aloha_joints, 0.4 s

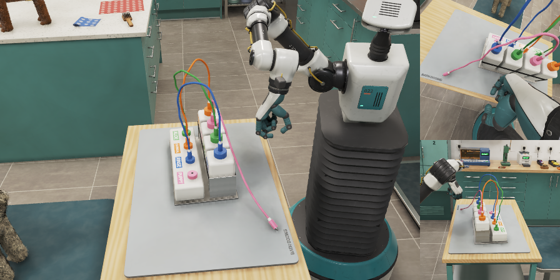R joints 10 137 103 -56 70 -74, 451 -328 1040, 19 47 -86, 5 -88 -47, 13, tips 17 28 107, 17 67 108, 7 44 74, -10 41 66, -21 39 59. Torso joints 186. Base. Camera 1502 -342 1741, -81 -15 -57, -17 99 -3
[0.170, 2.385, 1.793, -0.972, 1.222, -1.299, 0.13, 0.017, 0.028, 0.107, 0.017, 0.067, 0.108, 0.007, 0.044, 0.074, -0.010, 0.041, 0.066, -0.021, 0.039, 0.059, 0.186, 0.000, 0.000, 0.000]

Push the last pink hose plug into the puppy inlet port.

[0.184, 2.372, 1.800, -0.983, 1.230, -1.294, 0.13, 0.017, 0.027, 0.107, 0.017, 0.067, 0.108, 0.007, 0.044, 0.074, -0.010, 0.041, 0.066, -0.022, 0.039, 0.059, 0.186, 0.065, 0.027, 0.116]
